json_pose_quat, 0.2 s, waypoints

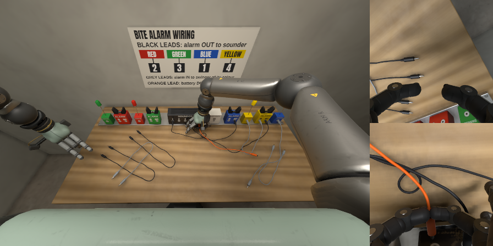R 577 -88 34, -1 5 -100, -2 100 5, 0, tips 0 -11 129, 23 78 145, 0 5 132, -23 77 145. L 429 520 127, 8 -13 -99, 64 77 -5, 24, tips 0 22 129, 23 -101 131, 0 -20 131, -23 -102 130. Base. Head 0 52. Camera 131 2 662, 62 0 -79, 0 -100 0
{"right": {"position": [0.577, -0.088, 0.034], "rotation": [0.004, 0.012, -1.000, -0.025], "gripper": 0.000, "thumb": [0.000, -0.011, 0.129], "index": [0.023, 0.078, 0.145], "middle": [0.000, 0.005, 0.132], "ring": [-0.023, 0.077, 0.145]}, "left": {"position": [0.429, 0.520, 0.127], "rotation": [0.059, 0.337, 0.938, -0.049], "gripper": 0.024, "thumb": [0.000, 0.022, 0.129], "index": [0.023, -0.101, 0.131], "middle": [0.000, -0.020, 0.131], "ring": [-0.023, -0.102, 0.130]}, "base": [0.000, 0.000, 0.000], "head": [-0.002, 0.903]}

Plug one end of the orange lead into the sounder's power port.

{"right": {"position": [0.577, -0.088, 0.035], "rotation": [0.002, 0.012, -1.000, -0.026], "thumb": [0.000, -0.003, 0.125], "index": [0.023, 0.077, 0.146], "middle": [0.000, -0.008, 0.123], "ring": [-0.023, 0.078, 0.145]}, "left": {"position": [0.428, 0.520, 0.127], "index": [0.023, -0.104, 0.128], "ring": [-0.023, -0.103, 0.129]}, "head": [-0.004, 0.904]}
